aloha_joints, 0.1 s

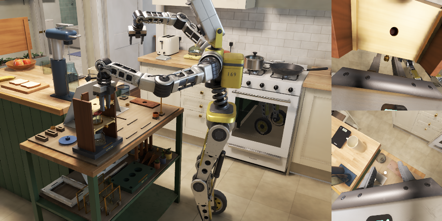R joints 128 15 -115 65 -86 103 101, 558 -207 451, 25 -51 -82, -90 -44 0, 60. L joints 79 55 -61 66 76 -103 -11, 521 438 251, 4 -1 -100, -31 -95 0, 30. Torso joints 478. Base. Camera -42 1710 804, 19 -90 -38, -98 -21 1
[1.384, 0.959, -1.068, 1.148, 1.327, -1.801, -0.187, 0.27, 2.236, 0.266, -2.010, 1.131, -1.499, 1.803, 1.766, 0.55, 0.478, 0.000, 0.000, 0.000]

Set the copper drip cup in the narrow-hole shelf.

[1.378, 1.001, -1.055, 1.206, 1.344, -1.819, -0.170, 0.27, 2.236, 0.266, -2.010, 1.131, -1.498, 1.803, 1.766, 0.55, 0.479, 0.000, 0.000, 0.000]
